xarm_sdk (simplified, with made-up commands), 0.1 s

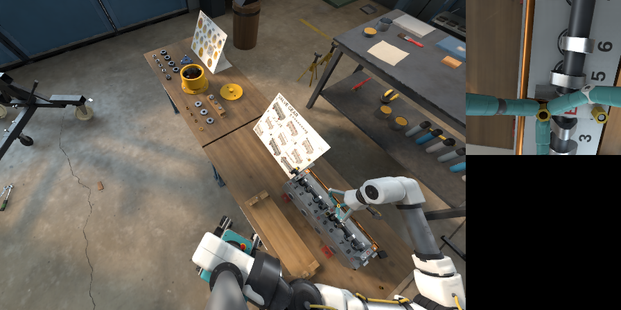R 435 -333 171, -1 0 -100, -58 81 0, 9, tips 0 -11 166, 10 5 167, -10 5 167. Base. Camera 91 18 1013, 39 21 -90, 46 -89 -1
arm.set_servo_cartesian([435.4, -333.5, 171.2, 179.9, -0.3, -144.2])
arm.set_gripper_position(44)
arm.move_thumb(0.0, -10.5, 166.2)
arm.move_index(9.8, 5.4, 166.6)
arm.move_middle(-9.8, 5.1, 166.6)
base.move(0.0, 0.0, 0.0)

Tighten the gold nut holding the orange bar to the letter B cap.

arm.set_servo_cartesian([435.5, -333.0, 172.0, 180.3, -0.3, -182.7])
arm.set_gripper_position(0)
arm.move_thumb(0.0, -3.3, 162.9)
arm.move_index(1.4, 0.7, 161.5)
arm.move_middle(-1.0, 0.8, 161.9)
base.move(0.0, -0.1, 0.0)
